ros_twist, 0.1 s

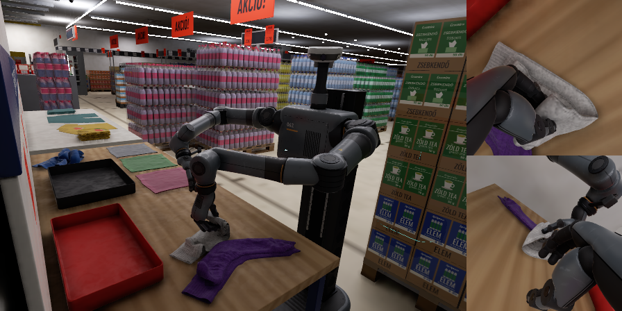R 497 -215 91, 6 34 -94, 18 92 35, 50, tips 17 13 123, 27 80 125, 6 80 125, -16 80 121. L 554 -9 58, -67 -1 -75, -75 -2 67, 9, tips 17 -34 124, 25 -59 125, 6 -60 125, -13 -54 121. Base. Camera 1026 654 537, -61 -74 -29, -78 63 4

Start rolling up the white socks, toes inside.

right_twist: {linear: {x: 0.000, y: 0.000, z: 0.000}, angular: {x: 0.00, y: 0.00, z: 0.00}}
right_gripper: {position: 0.050}
right_thumb: {thumb_x: 0.000, thumb_y: 0.000, thumb_z: 0.000}
right_index: {index_x: 0.000, index_y: 0.000, index_z: 0.000}
right_middle: {middle_x: 0.000, middle_y: 0.000, middle_z: 0.000}
right_ring: {ring_x: 0.000, ring_y: 0.000, ring_z: 0.000}
left_twist: {linear: {x: 0.029, y: 0.001, z: -0.041}, angular: {x: 0.05, y: 0.08, z: 0.10}}
left_gripper: {position: 0.006}
left_thumb: {thumb_x: 0.000, thumb_y: 0.000, thumb_z: 0.000}
left_index: {index_x: 0.000, index_y: 0.000, index_z: 0.000}
left_middle: {middle_x: 0.000, middle_y: 0.000, middle_z: 0.000}
left_ring: {ring_x: 0.000, ring_y: 0.000, ring_z: 0.000}
cmd_vel: {linear: {x: 0.000, y: 0.000}, angular: {z: 0.00}}
